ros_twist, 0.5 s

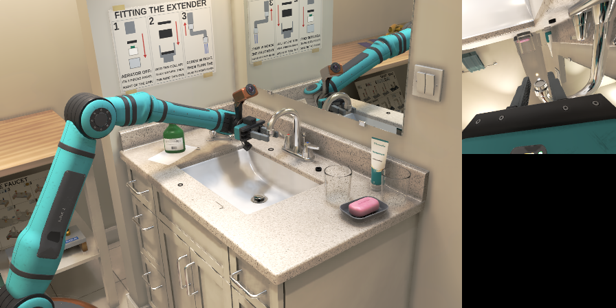R 726 559 106, 82 -57 0, 57 82 0, 36. Base. Camera 927 -971 733, -20 89 -41, 98 19 -6

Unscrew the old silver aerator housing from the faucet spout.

twist: {linear: {x: 0.001, y: 0.000, z: 0.000}, angular: {x: 0.00, y: 0.00, z: 0.35}}
gripper: {position: 0.036}
cmd_vel: {linear: {x: 0.000, y: 0.000}, angular: {z: 0.002}}
